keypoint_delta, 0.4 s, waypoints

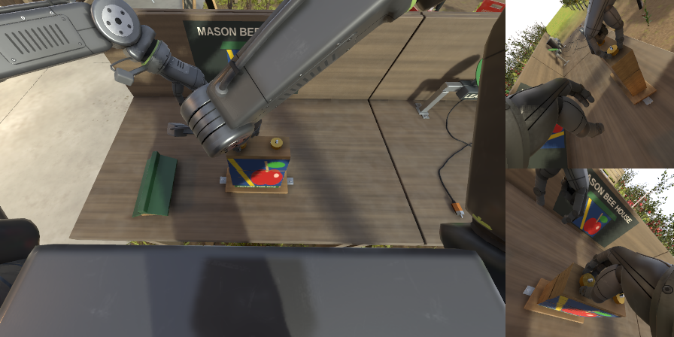R -30 350 258, 0 100 1, 24 -1 97, 19, tips 11 23 104, 21 53 104, 4 56 104, -9 36 47, -18 35 42. L -141 342 365, 0 100 0, -100 0 -5, 40, tips 13 -13 104, 20 -65 105, 5 -66 105, -8 -34 56, -18 -33 50. Base. Camera 563, 0 88 48, 100 0 0

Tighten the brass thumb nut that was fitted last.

R503500501499499493502499503t500497500i500504500m500503500r500499500l500500500 L501500500496500500505500501t500500500m499500500l499500499 B500500500
